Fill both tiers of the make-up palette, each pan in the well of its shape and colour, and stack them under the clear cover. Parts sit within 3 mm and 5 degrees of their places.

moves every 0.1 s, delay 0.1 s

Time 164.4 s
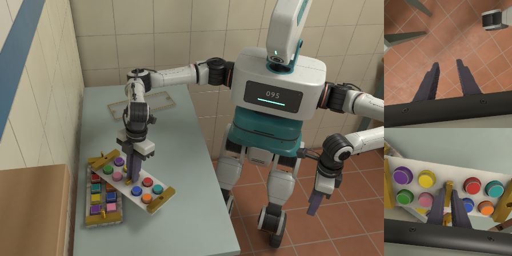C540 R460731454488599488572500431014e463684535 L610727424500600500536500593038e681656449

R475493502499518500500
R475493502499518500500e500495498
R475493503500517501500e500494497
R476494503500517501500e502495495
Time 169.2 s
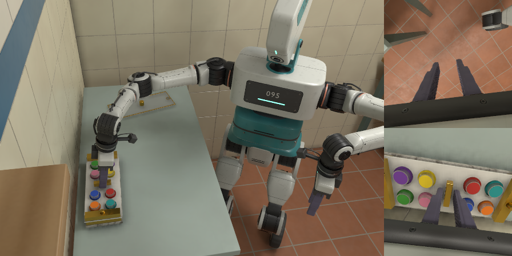C540 R435741457483598496519500402024e463686532 L610727424500600500536500593038e681656449

R502476514500493501500
R503475526500487501512
R503481533500484501500
R504491536500482501500
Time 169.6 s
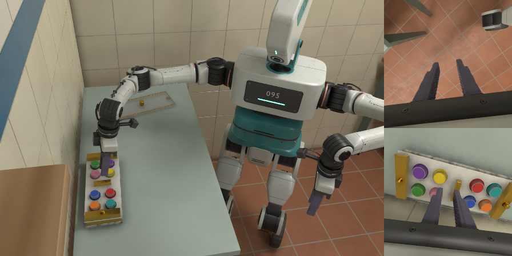C540 R437731467482598493535500406024e461684543 L610727424500600500536500593038e681656449

R505497538500481501500
R505499538500481500500
R505501537500481500500
R505502537500481500500
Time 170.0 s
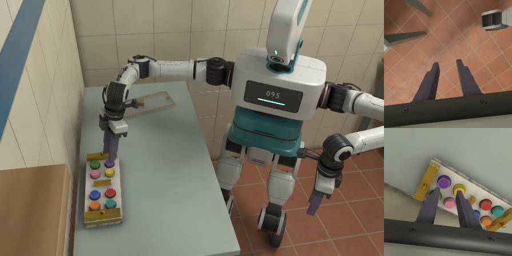C540 R439730483483598487560500420036e460683564 L610727424500600500536500593038e681656449

R505502538500481500500
R505502537500481500500
R505502537500482500500
R505503538499482500500e515496543
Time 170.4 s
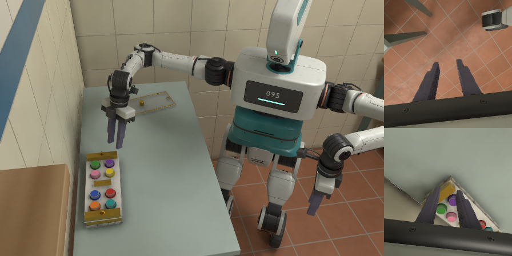C540 R442731500487597482581500441036e465679584 L610727424500600500536500593038e681656449

R505503538499481500500
R505504537499481500500
R505504537500481500500
R505504538500481500500
